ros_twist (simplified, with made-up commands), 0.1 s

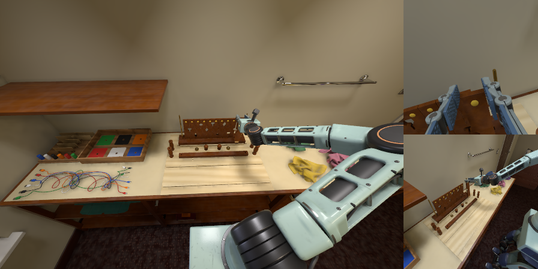R 663 -149 297, 93 -8 -36, -8 -100 2, 40. Base. Camera 1 132 814, 71 -3 -70, -4 -100 0

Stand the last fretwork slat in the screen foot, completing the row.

twist: {linear: {x: 0.142, y: -0.066, z: -0.007}, angular: {x: 0.08, y: -0.41, z: 0.32}}
gripper: {position: 0.031}
cmd_vel: {linear: {x: 0.000, y: 0.000}, angular: {z: 0.00}}
